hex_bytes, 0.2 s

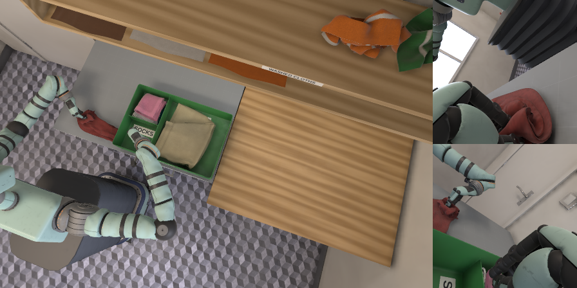R -365 1100 273, -19 95 25, -57 -31 76, 0, tips 10 36 102, 18 41 105, 3 42 105. L -705 1272 419, 26 95 -15, -42 26 87, 3, tips 13 -26 105, 18 -40 105, 4 -43 106. Base. Camera 2073, 0 98 21, 100 0 0

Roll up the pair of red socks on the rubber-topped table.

800800800800800800FFF8008008008008008008008008007F37DA7AB7157F07E7FFF800800800800800800800800800800800800
